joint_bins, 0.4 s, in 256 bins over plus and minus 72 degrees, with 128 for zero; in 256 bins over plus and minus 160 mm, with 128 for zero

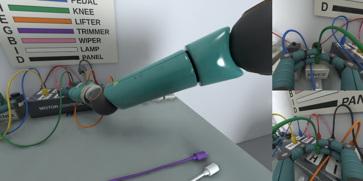R joints 81 13 -95 64 -37 -36 -142, 624 182 893, 77 63 -13, 63 -78 -3, 6, tips 0 -13 129, 12 8 131, -12 12 131. L joints 14 10 20 96 -140 22 -119, 585 397 862, 99 5 -13, 6 -100 3, 6, tips 0 13 129, 12 -8 131, -12 -12 131. Torso joints 476. Base. Head -7 25. Camera 200 -11 1062, 90 -11 -42, -12 -99 0

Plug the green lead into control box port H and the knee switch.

128 128 128 128 128 128 128 50 128 116 133 128 140 131 128 140 131 128 128 128 128 128 128 128 51 128 141 132 128 116 131 128 115 132 128 128 128 128 128 128
